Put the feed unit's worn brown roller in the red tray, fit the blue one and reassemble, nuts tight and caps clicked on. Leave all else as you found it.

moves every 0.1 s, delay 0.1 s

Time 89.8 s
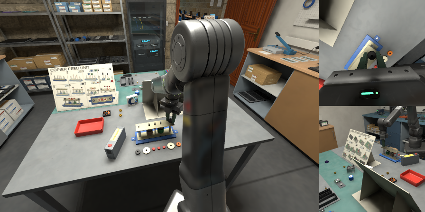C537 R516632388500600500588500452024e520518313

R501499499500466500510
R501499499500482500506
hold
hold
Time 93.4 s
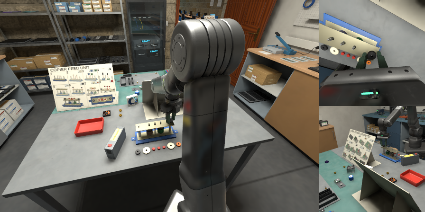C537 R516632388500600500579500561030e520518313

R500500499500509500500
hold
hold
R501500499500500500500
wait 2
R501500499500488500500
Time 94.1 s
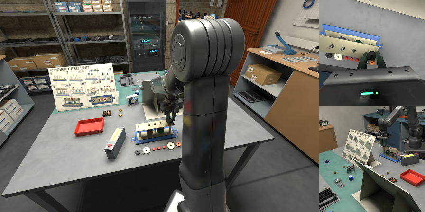C537 R516632388500600500587500550024e520518313

R501500499500474500500
R501499499500461500500
R501499499500450500500
R501499499500445500500
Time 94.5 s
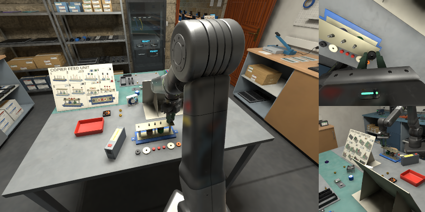C537 R516632388500600500564500577024e520518313

R501499499500444500500
R501499499500444500500
R501499499500444500500
R501499499500444500500
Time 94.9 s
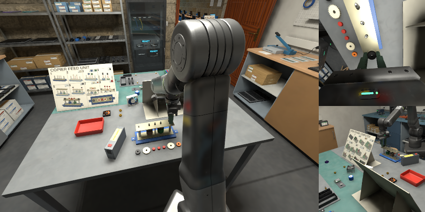C537 R516632388500600500485500599024e520518313

R501499499500443500500
R501499499500443500500
R501499499500444500500
R501499499500444500500
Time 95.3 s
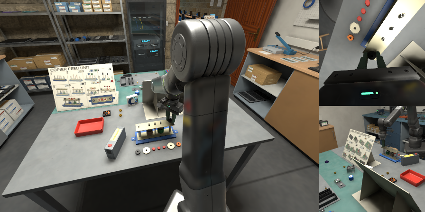C537 R516632388500600500415500553024e520518313

R501499499500444500500
R501499499500444500500
R501499499500444500500
R501499499500444500500
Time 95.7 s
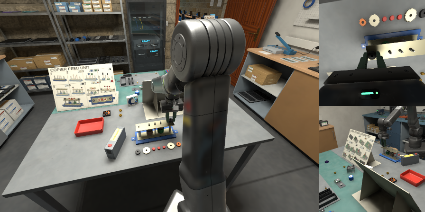C537 R516632388500600500404500471024e520518313

R501499499500444500500
R501499499500444500500
R500499499500446500500
R500498499500455500500
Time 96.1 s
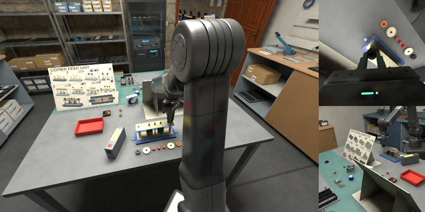C537 R516632388500600500459500409024e520518313

R501498499500468500500
R501498499501483500500
hold
hold
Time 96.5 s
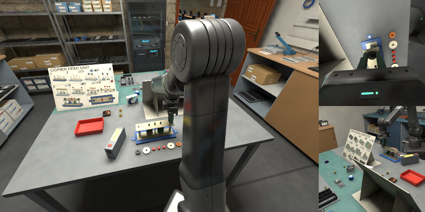C537 R516632388500600500507500400024e520518313

hold
R500495500
R502489498
R508485491500499500500
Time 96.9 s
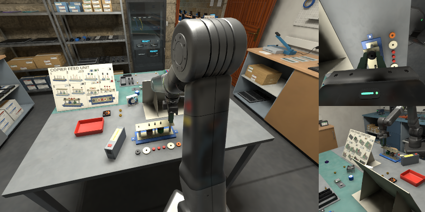C537 R516630388500600500508500400024e520518312

R516484483500497500500
R526489474500496500500
R532496468500496500500
R532508467499495500500
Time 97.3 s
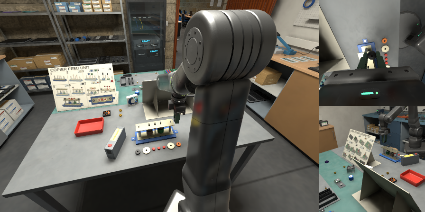C537 R524625379500600500512500401024e524515304

R528521471499495500500
R520533480500495499500
R512542488500496499500
R505544494500497500500
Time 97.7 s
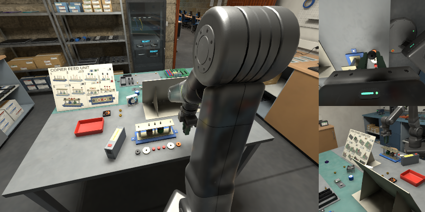C537 R534636369500600500520500402024e527514300

R502540498
R501532499
R500524499
R500514500
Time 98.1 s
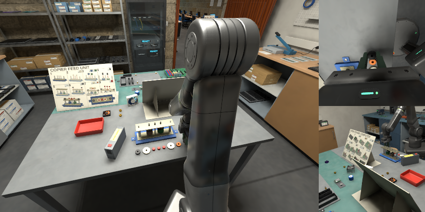C537 R535653368500600499521500402024e526518314

R500507499501500500513
hold
hold
hold
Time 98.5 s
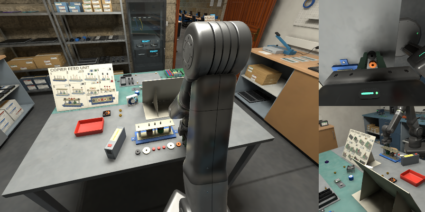C537 R535655368500600500521500402024e525520317

hold
hold
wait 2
R500488500
R500474500500500500528
